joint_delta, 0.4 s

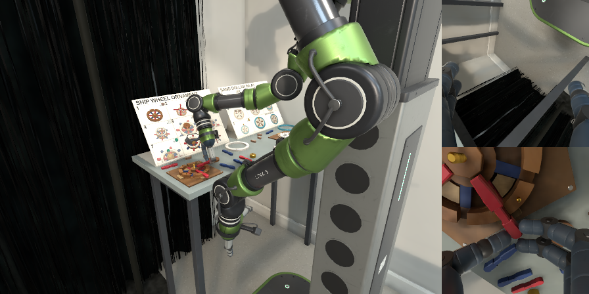R joints -30 18 65 26 -108 60, 446 21 821, 3 -14 -99, 91 -41 9, 6, tips 0 -13 129, 12 12 131, -12 7 130. L joints 2 -40 91 1 -43 -72, 177 138 708, 34 -60 -72, -17 71 -68, 126, tips 0 75 145, 12 -74 147, -12 -74 147. Torso joints 731. Base. Camera -269 586 1225, 71 -62 -35, -67 -74 -4

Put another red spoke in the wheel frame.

R500503489497504492497t500501500i500497499m500500500 B500500500
